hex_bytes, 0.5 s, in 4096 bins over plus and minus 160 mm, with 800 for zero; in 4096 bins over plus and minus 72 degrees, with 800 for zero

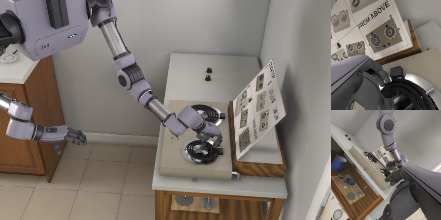R -371 1057 1131, 43 90 5, 86 -42 28, 96, tips 15 -12 123, 26 105 124, 5 106 125, -16 106 122, -40 102 103. L 210 1142 1222, 1 100 3, -93 2 -38, 32, tips 10 -23 124, 22 -69 125, 5 -71 125, -12 -43 55, -28 -40 51. Base. Camera 1219, 1 61 79, 100 -1 0

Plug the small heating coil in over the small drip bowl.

8008008008008008000008008008008008008008008008008008008008008008008097F08008008008009918417F47FD8097F180380080A80080581D87780481A85D800800800
